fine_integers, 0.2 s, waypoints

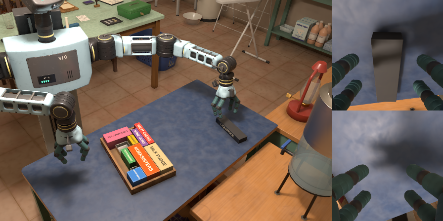R 494 -42 115, 0 0 -100, -22 -98 0, 43, tips 18 -30 131, 19 30 131, -19 30 131, -19 -30 131. L 481 646 71, 24 0 -97, -2 100 0, 67, tips 19 42 131, 19 -42 131, -19 -41 131, -19 41 131. Base. Camera 1276 -139 913, -67 40 -62, 47 88 5
49368,-4193,11478,-31209,3475,-70,4314,1849,-2971,13148,1857,2964,13102,-1857,2957,13133,-1857,-2981,13083,48135,64631,7133,-258,28999,37,6713,1856,4182,13053,1857,-4151,13104,-1857,-4141,13104,-1857,4133,13092,0,0,0

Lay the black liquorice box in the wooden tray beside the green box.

49365,-4178,11478,-31204,3475,-70,4351,1849,-2991,13150,1857,2999,13179,-1857,2986,13134,-1857,-3017,13159,48117,64599,3141,-252,28940,87,6763,1856,4215,13053,1857,-4210,13103,-1857,-4200,13102,-1857,4192,13090,-6,25,-2
